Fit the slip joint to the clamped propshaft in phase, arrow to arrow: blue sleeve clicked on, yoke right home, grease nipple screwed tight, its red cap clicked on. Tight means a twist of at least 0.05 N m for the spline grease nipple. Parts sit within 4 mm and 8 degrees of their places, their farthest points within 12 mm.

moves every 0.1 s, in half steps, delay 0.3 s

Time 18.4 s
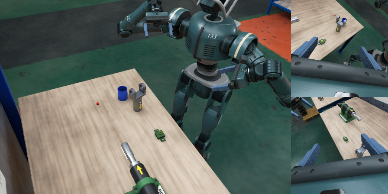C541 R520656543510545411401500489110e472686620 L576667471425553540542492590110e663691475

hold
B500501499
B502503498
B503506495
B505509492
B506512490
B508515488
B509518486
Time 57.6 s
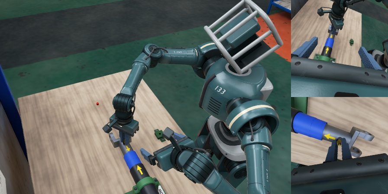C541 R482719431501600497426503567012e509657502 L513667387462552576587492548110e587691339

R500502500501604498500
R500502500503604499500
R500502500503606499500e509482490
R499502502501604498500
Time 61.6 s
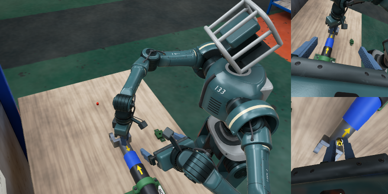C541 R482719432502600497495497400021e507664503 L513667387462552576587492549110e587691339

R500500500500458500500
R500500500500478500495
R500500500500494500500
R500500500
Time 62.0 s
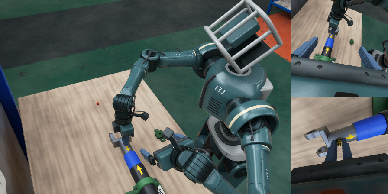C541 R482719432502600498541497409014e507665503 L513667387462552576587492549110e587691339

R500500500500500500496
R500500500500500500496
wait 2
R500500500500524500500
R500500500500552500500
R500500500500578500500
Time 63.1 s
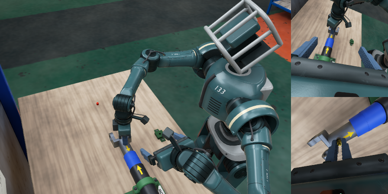C541 R482719432502600497489498401012e507664503 L513667387462552576587492549110e587691339

R500500500500610500500
R500500500501608498500
R500500500501610498500
R500500500501610498500
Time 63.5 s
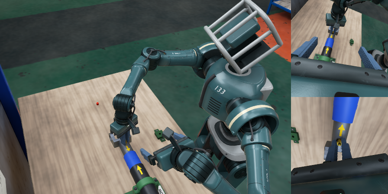C541 R482719432502600497419500441012e507662503 L513667387462552576587492549110e587691339

R500500500501610498500e504484499
R500500500503610499500
R500500500503610499500
R500500500500610500500
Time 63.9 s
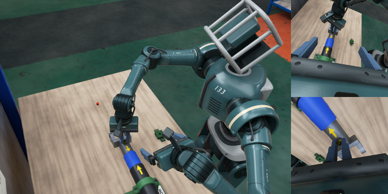C541 R482719432502600497402503520012e508660502 L513667387462552576587492548110e587691339

R500500500500610500500
R499500502501610498500
R500500500501612498500
R500500500501610498500e508480494
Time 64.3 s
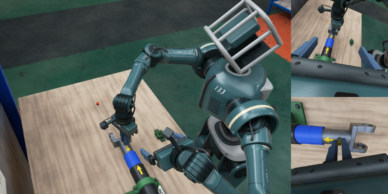C541 R482719432502600497449503586012e509657502 L513667387462552576587492548110e587691339

R500500500501608498500
R499500502503610499500
R499500502503610499500
R499500502501610498500
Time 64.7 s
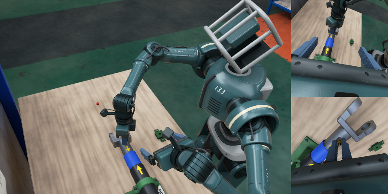C541 R482719431502600497531502595012e510653501 L513667387462552576587492548110e587691339

R499500502500608500500
R499500502503608499500
R499498502503602499500
R499498502502564501500
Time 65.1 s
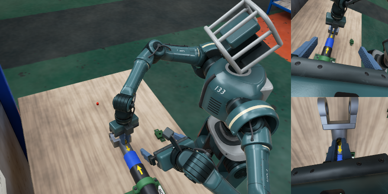C541 R482719431502600497591500540012e512650500 L513667387462552576587492549110e587691339

R499498502500522500500
hold
hold
R499498502500476500510
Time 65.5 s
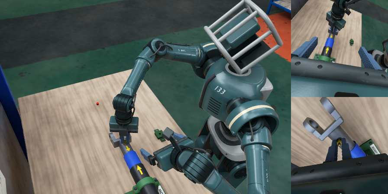C541 R482719431502600497600498492012e513649499 L513667386462552576587492548110e587691339

R499498502500448500509
R500500500499422502500
R501502498499402502500
R501502498500392500500
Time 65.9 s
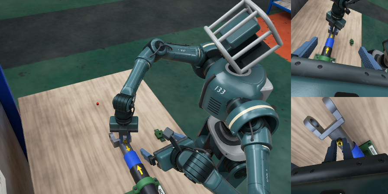C541 R482719432502600497599498511021e512649499 L513667387462552576587492548110e587691339

R500500500500390500500
R500500500499390502500
R500498500499392502500
R500500500499390502500
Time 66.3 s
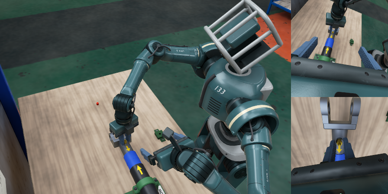C541 R482719432502600497562501579021e510653500 L513667387462552576587492548110e587691339

R500500500497390501500
R500500500498392499500
R500500500500390500500
R501500498499390502500
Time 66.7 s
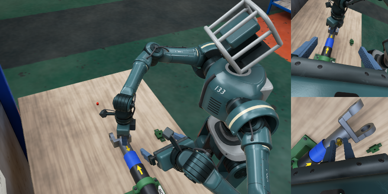C541 R482719432501600497483503599021e509656502 L513667387462552576587492548110e587691339

R501500498499390502500
R500500500499390502500
R500500500499392502500
R500502500500392500500e500504500
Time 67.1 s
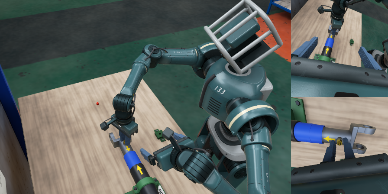C541 R482719431502600497415503553021e508659502 L513667387462552576587492549110e587691339

R500500500500390500500
R500500500497390501500
R500500500497390501500
R500500500500390500500
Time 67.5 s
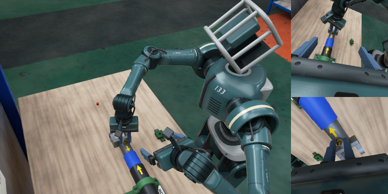C541 R482719432502600498404501474021e508661502 L513667387462552576587492549110e587691339

R500500500500390500500
R501500498499390502500
R500500500499392502500
R500500500499406502500
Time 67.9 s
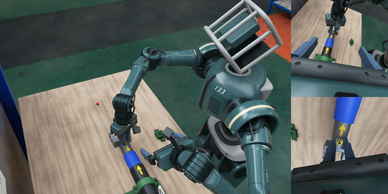C541 R482719432502600497455499411021e507663503 L513667387462552576587492549110e587691339

R500500500500422500493
R500500500500440500500
R500500500500458500493
R500500500500478500495
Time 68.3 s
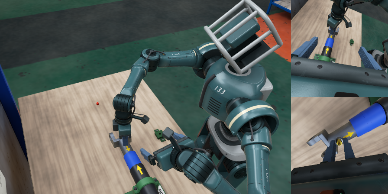C541 R482719432502600498525497403020e507665503 L513667387462552576587492548110e587691339

hold
R500500500500500500495
hold
hold
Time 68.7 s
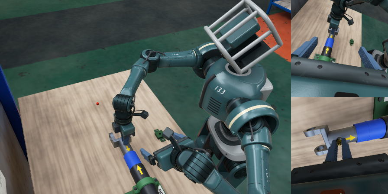C541 R482719432502600498544497410012e507665503 L513667387462552576587492548110e587691339

R500500500500500500504
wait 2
R500500500500524500500
R500500500500552500500
R500500500500578500500
R500500500500598500500
R500500500501606498500
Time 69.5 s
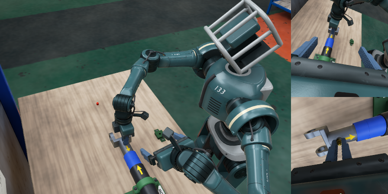C541 R482719432502600498526497403012e507665503 L513667387462552576587492548110e587691339

R500500500501608498500e503486499
R500500500500610500500
R500500500500612500500
R500500500501610498500
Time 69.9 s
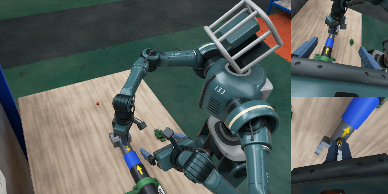C541 R482719432502600497450499413012e507663503 L513667387462552576587492548110e587691339

R500500500501608498500
R500500500501610498500
R500500500501610498500
R500500500503610499500
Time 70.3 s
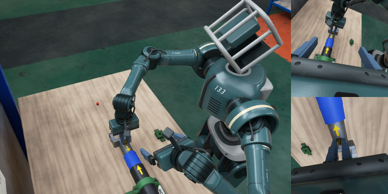C541 R482719432502600497402501479012e508661503 L513667387462552576587492548110e587691339

R500500500503610499500e508480496
R500500500500612500500
R500500500500610500500
R500500500501608498500
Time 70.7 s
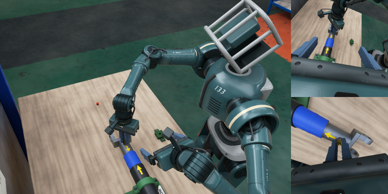C541 R482719432502600497419503559012e508658502 L513667387462552576587492549110e587691339

R500500500501608498500
R500500500501610498500
R499500502501610498500
R499500502501610498500
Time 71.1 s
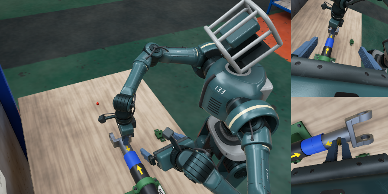C541 R482719432502600497489503599012e509655502 L513667387462552576587492549110e587691339

R499500502503610499500
R499500502503610499500
R499500502503610499500
R499500502503610499500e514478490
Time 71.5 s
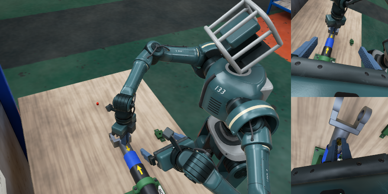C541 R482719431502600497567501574012e510653501 L513667387462552576587492549110e587691339

R499500502500604500500
R499500502500564500500
hold
hold
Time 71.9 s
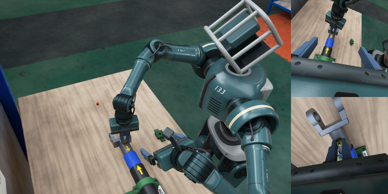C541 R482719431502600497600499502012e513649499 L513667386462552576587492548110e587691339

R499498502502500501500
hold
R499498502500500500500
R499500502500496500510
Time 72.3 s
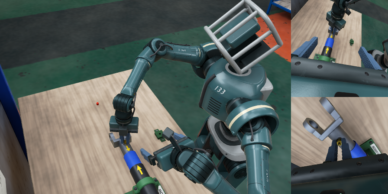C541 R482719431501600497600498493012e513648499 L513667387462552576587492548110e587691339

R499500502500476500509
R500498500500452500500
R501500498500422500500
R501500498500400500500
